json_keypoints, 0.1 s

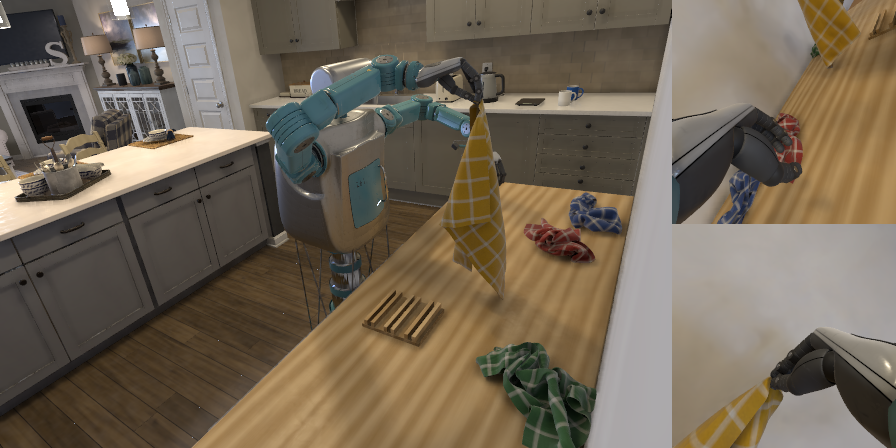R 535 -139 1428, 70 11 -70, 70 10 71, 0, tips 15 40 125, 22 50 126, 5 48 125. L 441 355 1027, 16 -11 -98, -81 56 -19, 28, tips 15 -25 124, 21 -68 125, 4 -68 125. Base. Camera 866 -1141 1616, -56 71 -43, 81 57 -11
{"right": {"points": [450.7, -151.9, 1512.0, 528.1, -140.2, 1420.5, 542.0, -138.2, 1434.8], "thumb": [15.3, 39.8, 125.4], "index": [22.0, 50.2, 125.7], "middle": [4.8, 48.0, 124.9]}, "left": {"points": [421.3, 367.4, 1145.0, 421.3, 368.0, 1022.6, 460.0, 341.4, 1031.8], "thumb": [15.3, -25.2, 124.0], "index": [21.4, -67.9, 125.2], "middle": [3.7, -68.1, 125.4]}, "base": [0.0, 0.0, 0.000]}

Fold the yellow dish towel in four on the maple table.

{"right": {"points": [450.6, -151.9, 1512.1, 528.0, -140.2, 1420.7, 542.0, -138.2, 1434.9], "thumb": [17.3, 61.7, 116.9], "index": [19.7, 37.1, 120.2], "middle": [5.0, 42.2, 121.8]}, "left": {"points": [421.3, 367.4, 1145.0, 421.3, 368.0, 1022.6, 459.9, 341.5, 1031.8], "thumb": [15.5, -25.3, 124.0], "middle": [3.7, -68.0, 125.5]}}
